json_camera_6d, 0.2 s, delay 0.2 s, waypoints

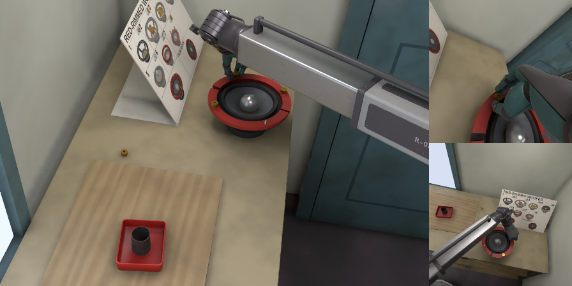R 58 -198 1569, -6 72 70, 68 -48 55, 21, tips 14 29 121, 23 65 122, 7 66 122, -8 29 71, -18 31 62. Base. Camera 1059, 7 -72 -70
{"arm": {"position": [0.058, -0.198, 1.569], "rotation": [-0.729, -0.507, 0.461, 0.682, -0.480, 0.551], "gripper": 0.021, "thumb": [0.014, 0.029, 0.121], "index": [0.023, 0.065, 0.122], "middle": [0.007, 0.066, 0.122], "ring": [-0.008, 0.029, 0.071], "little": [-0.018, 0.031, 0.062]}, "base": [0.000, 0.000, 0.000]}

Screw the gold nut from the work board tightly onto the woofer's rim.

{"arm": {"position": [0.060, -0.199, 1.568], "rotation": [-0.988, 0.062, -0.143, -0.146, -0.691, 0.708], "gripper": 0.022, "thumb": [0.015, 0.028, 0.122], "index": [0.023, 0.066, 0.123], "middle": [0.007, 0.065, 0.122], "ring": [-0.009, 0.031, 0.077], "little": [-0.018, 0.032, 0.067]}, "base": [0.000, 0.000, 0.000]}
